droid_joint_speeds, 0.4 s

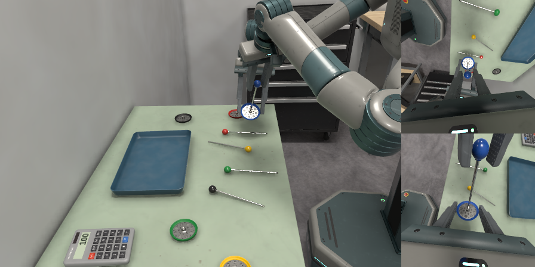R joints 53 1 -56 95 -126 93 -24, 561 177 105, 6 43 -90, 99 10 11, 66. L joints 51 55 -35 120 -90 90 170, 541 242 225, 15 -47 -87, 91 41 -6, 33. Torso joints 777. Camera 508 1147 609, 20 -83 -52, -98 -19 -7

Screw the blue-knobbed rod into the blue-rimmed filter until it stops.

[0.00, 0.00, 0.00, 0.00, 0.00, 0.00, 0.00, 0.56, 0.00, 0.00, 0.00, 0.00, 0.00, 0.00, 0.01, 1.00, 0.000]
